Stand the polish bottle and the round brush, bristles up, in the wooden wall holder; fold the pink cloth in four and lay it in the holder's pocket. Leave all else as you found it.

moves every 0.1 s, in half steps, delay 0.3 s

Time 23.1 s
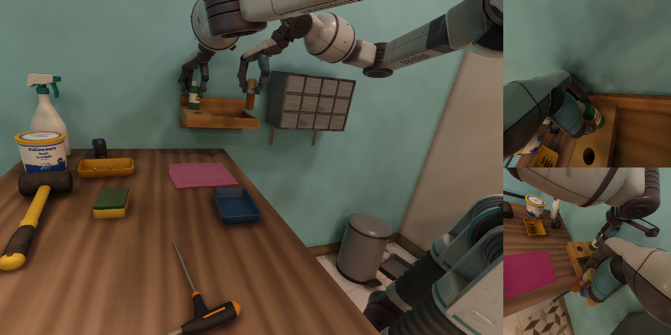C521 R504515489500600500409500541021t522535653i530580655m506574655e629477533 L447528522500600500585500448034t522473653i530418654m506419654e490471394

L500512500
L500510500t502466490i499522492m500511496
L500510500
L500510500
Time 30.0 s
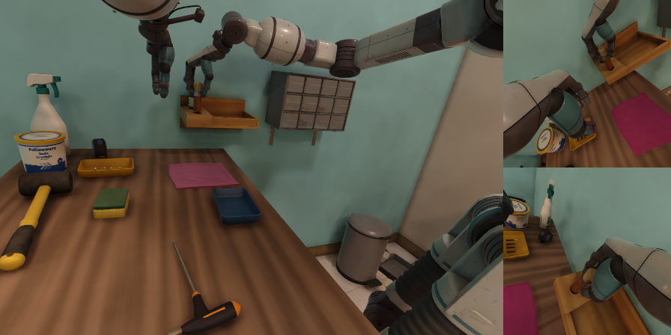C521 R455524501500600500409500541021t521535653i530579654m505574655e591481519 L440520443501600500536500407044t521474653i530410655m505410655e472470307

R500510500
R500510500
R500512500
R500512500
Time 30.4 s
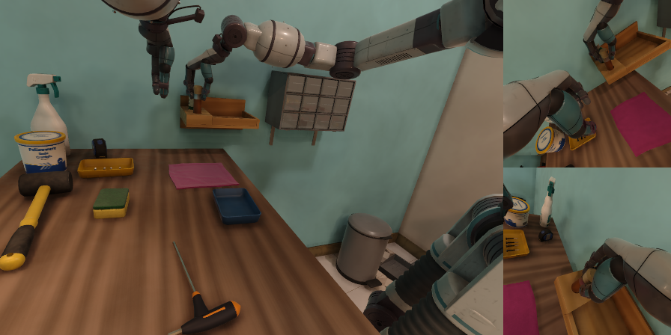C521 R455527501500600500409500541021t522535653i530579654m506574654e591482518 L440520443500600500536500407044t521474653i530410655m505410655e472470307

R500512500
R500512500
R501512498
R501512498
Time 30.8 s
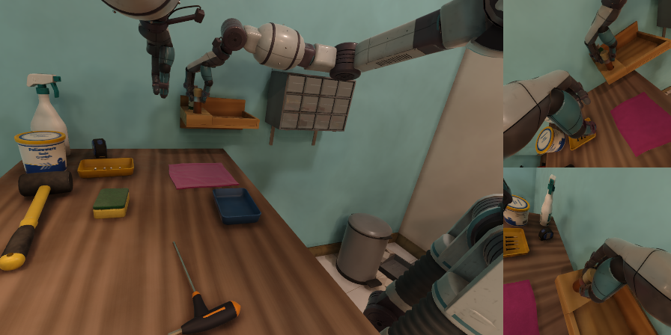C521 R455529501500600500409500541021t522535653i530579654m506574654e591483518 L440520443501600500536500407044t521474653i530410655m505410655e472470307

R500512500
R500512500
R500512500
R500510500
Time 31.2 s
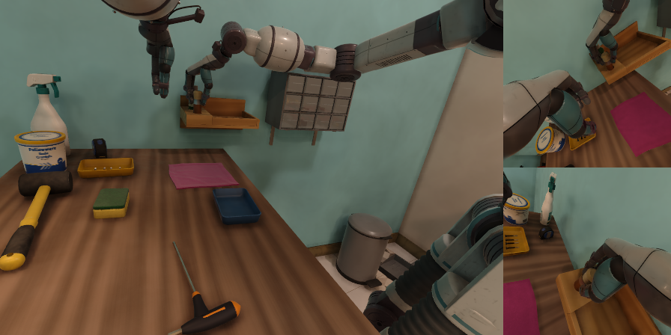C521 R455532501500600500409500541021t522535653i530579654m506574654e591485518 L440520443500600500536500407044t521474653i530410655m505410655e472470307

R500512500
R500512500
R500516500t503526492i499480493m501494498
R500520500t504529490i499478492m501493498
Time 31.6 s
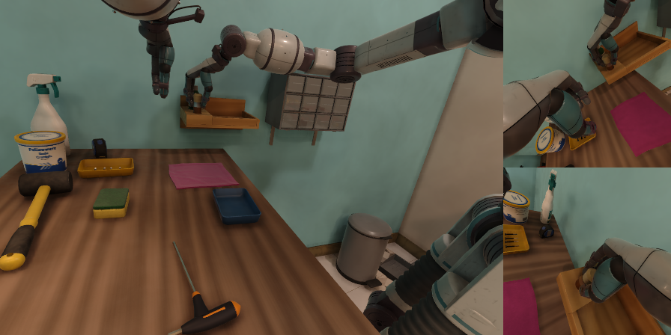C521 R455534501500600500409500541021t522535653i530579654m506574654e591486517 L440520443500600500536500407044t521474653i530410655m505410655e472470307

R500522500t504532488i499476490m501492497
R500502500
Ri499479493m501489495
R497502501
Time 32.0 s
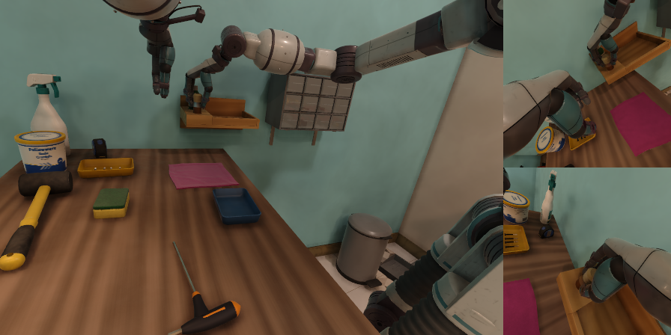C521 R455534501499600500409499541020t521536653i531579654m506573654e591486517 L440520443500600500536500407044t521474653i530410655m505410655e472470307

hold
hold
hold
R500502500t501516496i499489497m500494498 Lt500496500i500503500m500504500
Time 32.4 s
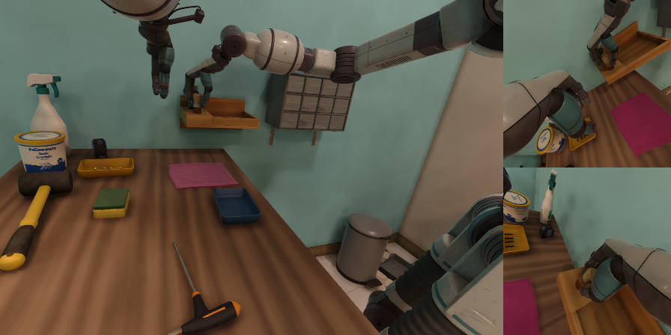C521 R455534501500600500409500541020t522536653i531579654m506573654e591486517 L440520443501600500536500407044t521474653i530410655m505410655e472470307

Rt500499500i500499500m500499500 Li500502500m500502500
Ri500501500m500501500 Lt501486497i499509498m501505498
Lt500499500i500502500m500502500
Rt500500499i500501500m500501500 Lt500494499i500504500m500503500
Ri500501500m500501500 Lt501488497i500508498m500505499
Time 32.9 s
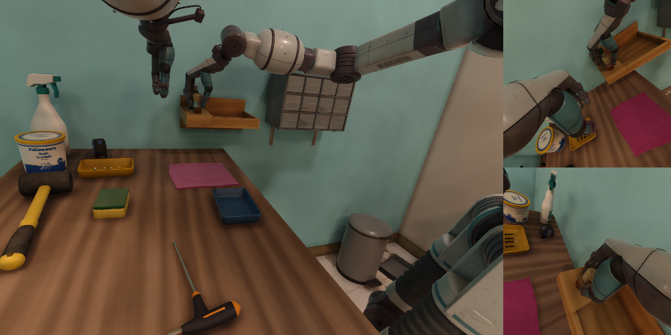C521 R455534501500600500409500541023t521534653i531580655m506574655e591486517 L440520443500600500536500407039t522471653i530412654m505412655e472470307

Rt500496500i500505500m500506500 Lt500503500i500499500m500500501
Rt500494500i499508499m500512499 Lm500498501
Rt500494501i499506500m500513499 Lm500497501
Rt500498501i499501500m500507500 Lt499504501i500498501
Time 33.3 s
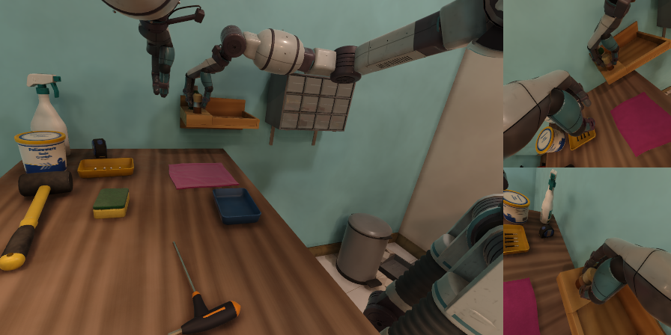C521 R455534501500600500409500541026t521533652i531582655m506576655e591486517 L440520443500600500536500407021t522460651i530420653m506417654e472470307

Rt500501500i499498500m500501500
Rt500502500 L500502500
R503500499
R503498499
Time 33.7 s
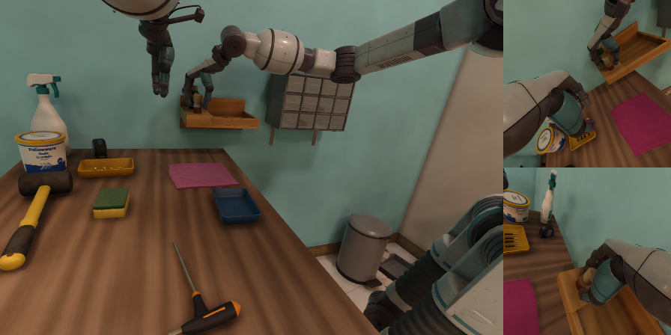C521 R455534501500600500409500541040t521528653i530588655m506588654e591486517 L440520443500600500536500407035t521470653i530414654m506414655e472470307

R503490499
R503476499
R503460499 L502504501
R503444497 L502512501500502500500
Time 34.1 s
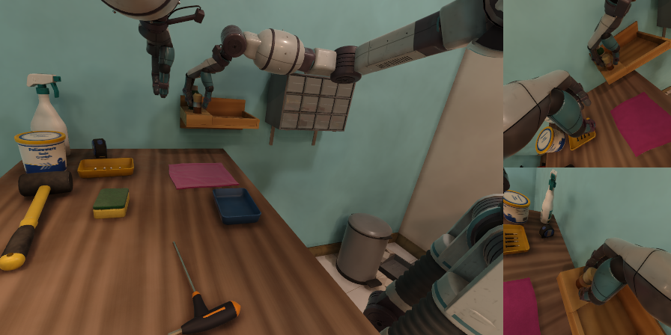C521 R455533501500600500409500541037t521529653i530587654m506587654e592486517 L440520443501600500536500407035t521470653i530415655m506414655e472470307

R509442486498502499500 L506526502
R523452470498506499500e506478508 L508542503500504500500
R539474448500512500500e512490508 L511558504500506500500
R554490430500516500500e514504507 L513568505500508500500
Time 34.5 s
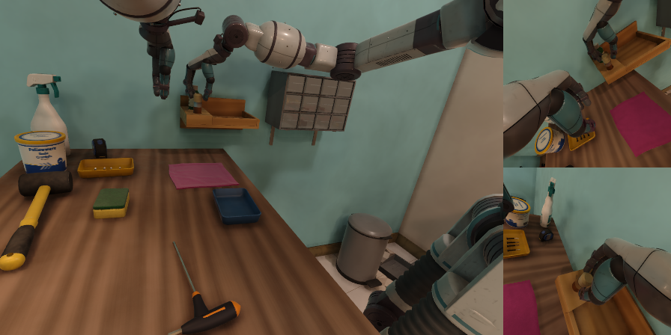C521 R456523500500600500409500542037t521529653i530587654m506587654e592482519 L440522444500600501535500406035t521470653i530415655m506414655e473471307

R564508414499518497500e512518502 L516574503500508500500
R565514410499518497500e508522496 L516576503500508500500
R561522415501520498500e503526491 L513570505499508502500
R555540426501520498500e500532487 L515574505500508500500
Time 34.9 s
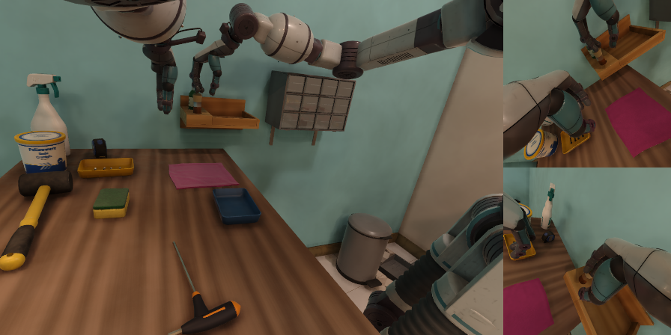C521 R466520487499600500414500551037t521529653i530587654m506587654e595483520 L443536445501600500530500405035t521470653i530415655m506414655e474477308

R546566440499520497500e498544482 L517576506500508500500
R532588456499520497500e499550478 L514574507500508500500
R522604467499520497500e498556474 L514572507502508501500
R518612472501520498500e500558470 L513574505500508500500
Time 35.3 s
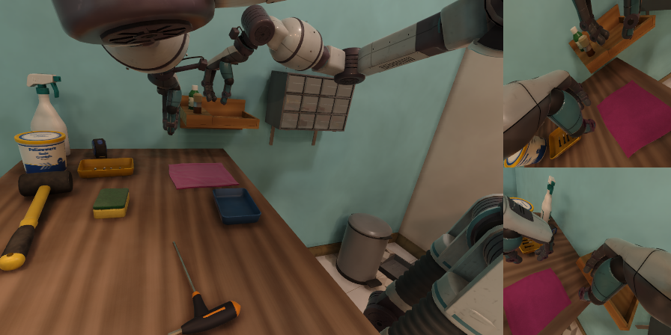C521 R478528472499600500422499562037t521529653i530587654m506587654e596489518 L446551445501600500524500403035t521470653i530415655m506414655e475483310

R519616475501520498500e502560469 L513572505500506500500
R519612475501520498500e503558467 L511562506501506503500
R518610479500518500500e505556468 L508556501
R515604480500516500500e505554468 L506548500500504500500
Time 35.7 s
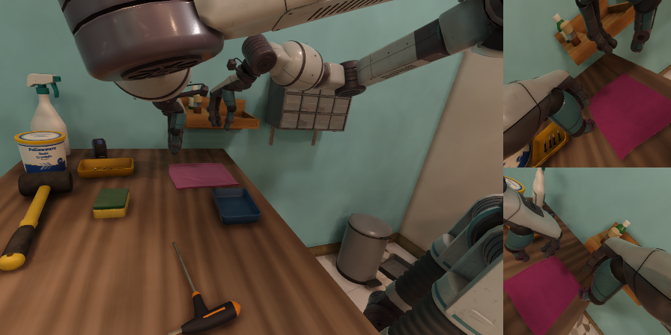C521 R482549466500600500432500573037t521529653i530587654m506587654e596501513 L449565447501600500519500402035t521470653i530415655m506414655e477489312

R512590485502512501500e505544472 L502538501
R508576488e504534476 L501536503
R506564496500504500500e506526483 L502534501
R503550499e504520489 L501530498
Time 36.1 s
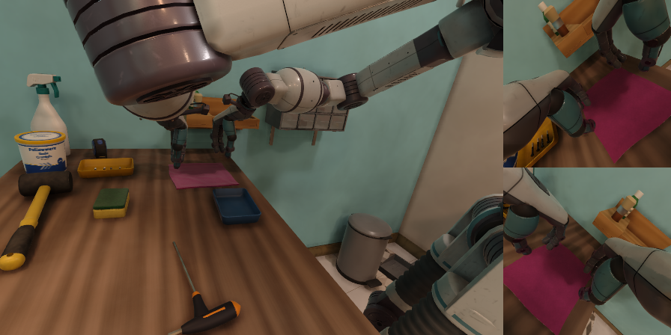C521 R485570462500600499440501580037t521529653i530587654m506587654e597512506 L450575447500600500516500401035t521470653i530415655m506414655e479494314

R500536500e503514492 L501522498
R501522498e502508494 L500516500
R500512500 L497506501
Rt500503500i500499500 L500504500
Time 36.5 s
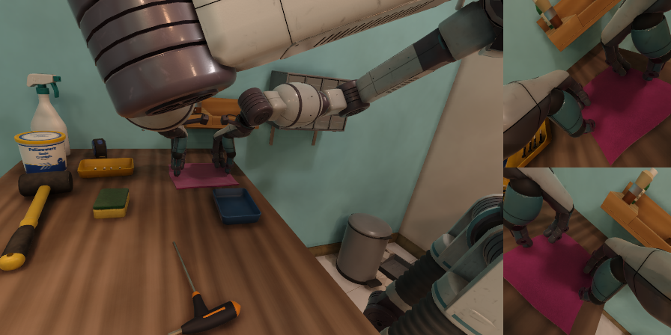C521 R486581461500600499442501581037t521529653i530587654m506587654e598516503 L450582447500600500516500401035t521470653i530415655m506414655e479496315

Rt501509499i500495500m500498500
Rt501514497i500492498m500496499
hold
Rt500505499i500496499m500497500
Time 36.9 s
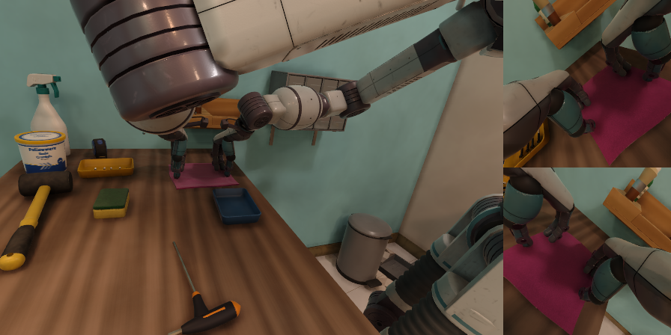C521 R486582461500600500442500581034t521531653i530586654m506586654e598516503 L450582447500600500516500401035t521470653i530415655m506414655e480497316

Rt500498501i500501501m500499501
Rt499495501i500502501m500501501
Rt499495502i500502501m500500501 L501500503
R500504500 L506504506
R500506500t500497501i500502501 L509508510
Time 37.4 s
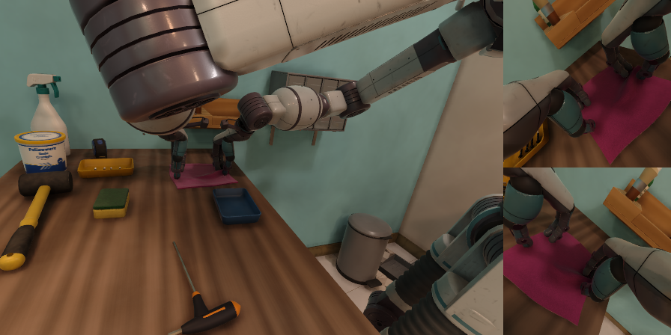C521 R486582462500600500442500581020t522541651i530580653m506582653e598516503 L450582447500600500516500401035t521470653i530415655m506414655e480497316

Ri500501501 L508510507
L503510503
R501508498 L500510500i500499500
hold
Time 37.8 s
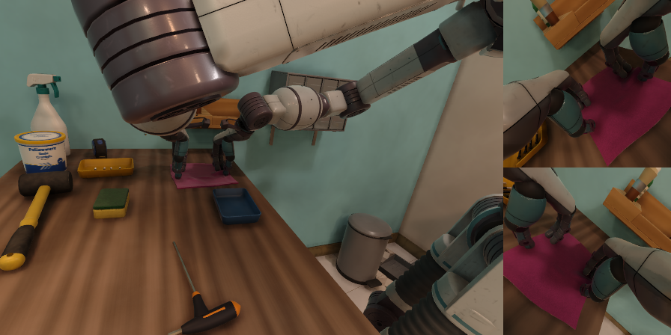C521 R486582462500600500442500581024t521537653i530581654m506582654e598516503 L452583448500600500516500401035t521470653i530415655m506415654e480497317

R500508500 Lt501500500
L500510500i500498500
Lt501500501
R500506500t500498501 Lm500499501
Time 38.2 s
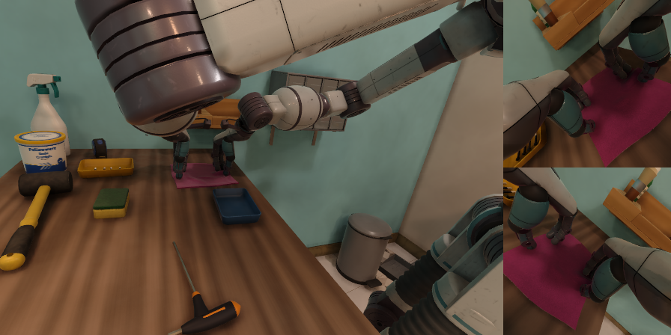C521 R486582461500600500442500581024t521537652i530581654m506582654e598516503 L452583449500600500516500401035t521470653i530415654m506415654e480498317

Li500498501
L501508498t502500500m500498501
hold
Rm500499500 Lt502500500
Rt500499500
hold
Rt500503499i500497499m500498500 Lt501497500i500502500m500502500
Rt501514496i500491497m500495499 Lt500495500i500505500m500505500
Rt503525492i500484495m500492498 Li500506500
Rt503528490i500482494m500491497 Lt500495500i500506500m500505500
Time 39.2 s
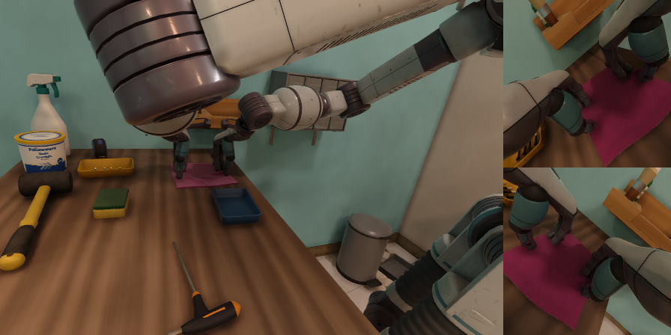C521 R486582461500600500442500581024t521537653i530581654m506581654e598516503 L452583448500600500516500401034t521469653i530415655m506415655e480498316

Rt502520492i500487496m500493498 Lt500495500i500506500m500505500
Rt502518493i499486496m500494499 Lt500495500i500506500m500505500
Rt502519492i499485495 Lt500495500i500506500m500505500
Rt502520492i499484495m500495499 Lt500495500i500507500m500505500
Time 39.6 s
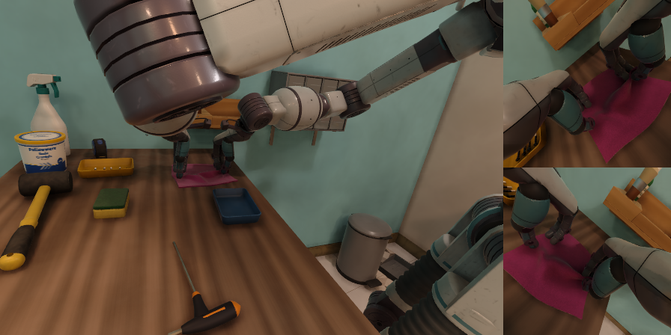C521 R486583461500600500442500581000t523551649i530572652m506572651e598517503 L452583449500600500516500401023t521464654i530421655m506421654e480498317

Rt502522491i500483494m501494498 Lt500494500i500507500m500505500
Ri500482494 Lt500494499i500507499m500505500
Rt503523490i500482493m501494498 Lt500494499i500508499m500505500
Rt502524490i499481493m500493498 Lt500494500i500507500m500505500
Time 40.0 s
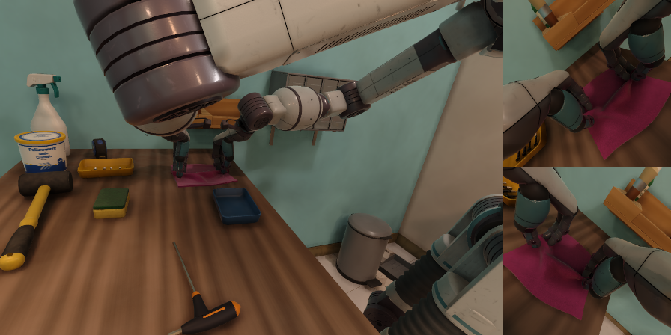C521 R486582461500600500442500581000t523551650i529571653m506570652e598516503 L452583449500600500516500401011t521459654i530428655m506427654e480498317

Li500506500m500505500
Lt500494500i500506499m500505500
Rt503526489i500480492m500493497 Lt500498499i500504499m500506500
Lm500506500
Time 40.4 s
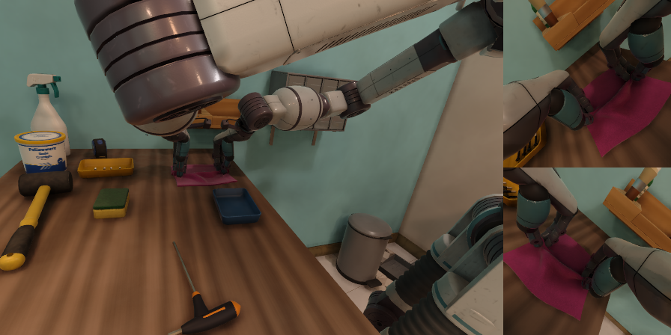C521 R486582461500600500442500581000t522551651i529571654m506569652e598516503 L452583449500600500516500401002t521456654i530434656m506432655e480498317

Lt501487496i500510497m500504498
Ri499479491m501492497 Lt503473491i499518493m501506496
Lt504461485i498525489m501509494
Rt503526488 Lt505460483i498526488m501510494
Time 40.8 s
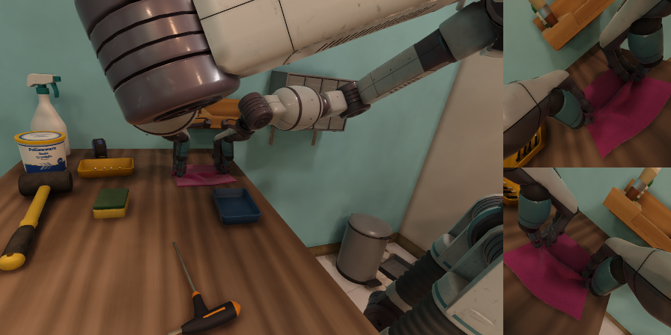C521 R486582461500600500442500581000t523551651i530571654m505568652e598516503 L452583449500600500516500401001t521457654i530436655m505436655e480498317

hold
Lt504461483
hold
hold
R502496501 L501502498
